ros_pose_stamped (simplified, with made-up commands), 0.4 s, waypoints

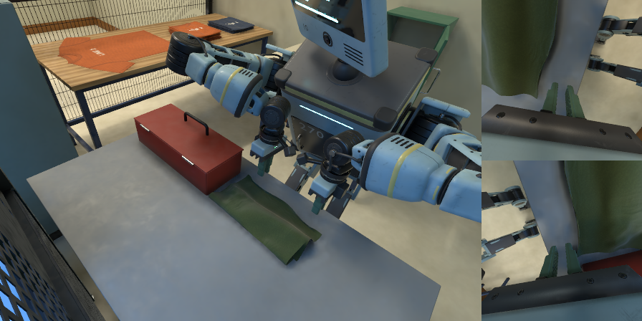R 317 -88 37, 5 0 -100, 100 -5 5, 16. L 328 113 38, 4 -1 -100, -100 5 -4, 16. Base. Camera 854 234 610, -60 -46 -66, -66 75 7
right_pose: {position: {x: 0.3166, y: -0.0883, z: 0.0370}, orientation: {x: 0.725, y: 0.688, z: 0.018, w: 0.018}}
right_gripper: {position: 0.0161}
left_pose: {position: {x: 0.3276, y: 0.1131, z: 0.0384}, orientation: {x: -0.688, y: 0.725, z: -0.017, w: 0.012}}
left_gripper: {position: 0.0162}
base: {forward: 0.0000, left: 0.0000, turn_left: 0.000}

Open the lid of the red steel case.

right_pose: {position: {x: 0.3450, y: -0.1103, z: 0.0955}, orientation: {x: 0.702, y: 0.712, z: 0.014, w: 0.018}}
right_gripper: {position: 0.0221}
left_pose: {position: {x: 0.3496, y: 0.1478, z: 0.0903}, orientation: {x: -0.720, y: 0.692, z: -0.042, w: -0.012}}
left_gripper: {position: 0.0488}
base: {forward: 0.0001, left: 0.0000, turn_left: 0.000}
